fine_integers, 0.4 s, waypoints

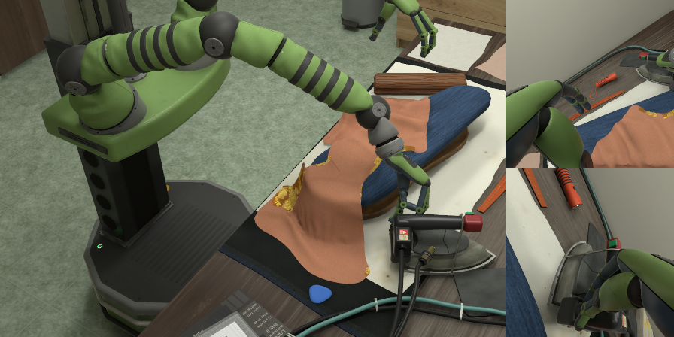R 859 -82 88, 7 -48 -88, 98 21 -3, 8, tips 16 23 147, 15 57 143, 6 34 77. L 680 242 319, 0 0 -100, -100 0 0, 118, tips 15 27 141, 23 -110 144, 6 -110 144. Camera 1257 -1118 1199, -47 59 -66, 82 57 -7
85882,-8249,8791,17073,21342,-4739,780,1608,2263,14664,1546,5665,14284,607,3423,7747,67969,24166,31945,22197,-22206,-13,11810,1511,2746,14094,2316,-11017,14383,611,-11026,14370

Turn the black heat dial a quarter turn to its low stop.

85724,-8308,8737,15056,22560,-4282,0,1524,2827,14684,1557,5230,14178,707,3423,7347,67991,24156,31949,22203,-22211,-24,11810,1511,2746,14094,2316,-11017,14383,611,-11026,14370
